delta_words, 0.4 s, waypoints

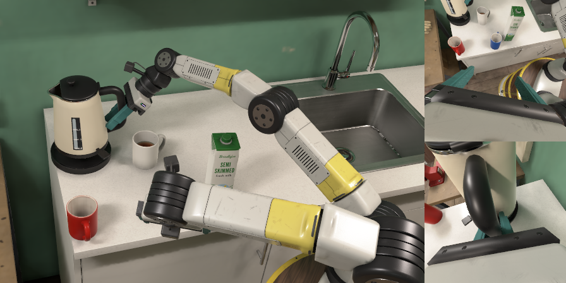R -183 1108 1352, -64 74 -18, -27 0 96, 23. L 27 892 787, 7 83 55, 99 0 -13, 110. Camera 2140, 7 65 76, 99 -11 0

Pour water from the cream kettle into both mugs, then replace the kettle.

R left 1 up 6 away 1 tipnear 1 tipleft 2 close 23 L right 0
